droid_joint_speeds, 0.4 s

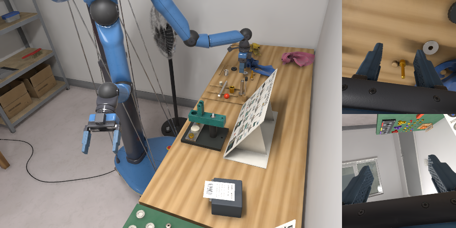R joints 63 -6 131 -8 -61 7, 279 -656 1107, 31 -85 -42, 94 34 0, 94. L joints 25 25 70 0 -95 -25, 537 428 864, 0 -1 -100, 1 100 -1, 54. Torso joints 749. Base. Camera 802 -1102 1717, -37 70 -61, 91 40 -10

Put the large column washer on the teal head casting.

[0.01, 0.00, 0.00, 0.01, 0.00, 0.00, 0.00, 0.26, 0.32, -0.65, -0.01, 0.33, -0.25, 0.43, 0.000, 0.000, 0.000, 0.000]
